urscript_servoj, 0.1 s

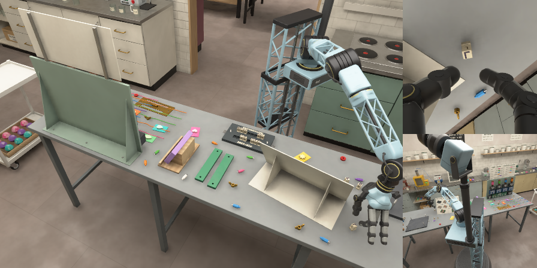R joints 43 68 29 58 -46 60 23, 814 -497 94, -4 -22 -97, 87 -49 8, 26, tips 0 -26 176, 30 122 160, 0 24 178, -30 124 157. Torso joints 633. Base. Camera 1032 -1433 1192, -62 42 -66, 56 83 -1
servoj([0.7442, 1.1905, 0.4976, 1.0183, -0.7980, 1.0402, 0.3958])
rq_move(211)
set_thumb([0.000, -0.026, 0.176])
set_index([0.030, 0.122, 0.160])
set_middle([0.000, 0.024, 0.178])
set_ring([-0.030, 0.124, 0.157])
set_torso([0.633])
set_base([0.000, 0.000, 0.0000])

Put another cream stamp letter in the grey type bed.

servoj([0.7393, 1.2134, 0.4887, 1.0098, -0.8016, 1.0224, 0.3903])
set_thumb([0.000, -0.027, 0.176])
set_index([0.030, 0.125, 0.156])
set_ring([-0.030, 0.125, 0.157])
set_base([0.000, 0.000, -0.0003])
